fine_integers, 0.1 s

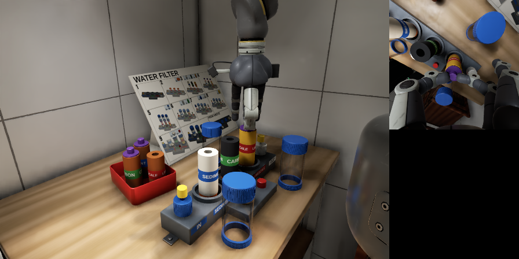R 567 0 874, -1 0 -100, 90 -43 -1, 13, tips 0 -21 158, 30 95 177, 0 15 159, -30 95 176. Camera 41 310 1081, 90 -28 -34, -31 -95 -3
56662,38,87381,-26548,-16681,96,1255,0,-2117,15763,3034,9467,17654,0,1467,15924,-3034,9495,17635

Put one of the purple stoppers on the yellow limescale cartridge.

56675,38,87406,-26606,-16591,93,1444,0,-2274,15763,3034,9457,17662,0,1624,15926,-3034,9571,17584
